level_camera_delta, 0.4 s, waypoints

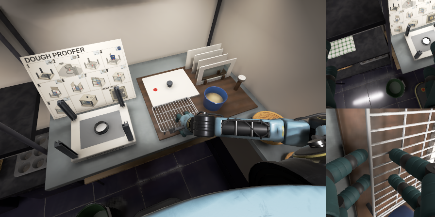R 89 614 355, -19 83 52, -29 -56 78, 24, tips 19 -22 131, 19 18 131, -19 18 131, -19 -18 131. L -530 -2 30, -14 68 72, 99 14 6, 112, tips 19 66 131, 19 -66 131, -19 -66 131, -19 66 131. Base. Head -20 54. Camera 656, 0 81 58, 100 0 0

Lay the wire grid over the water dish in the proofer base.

R500500500500500500493t500502500i500492498m500491498r500504498 L500500500500500500500
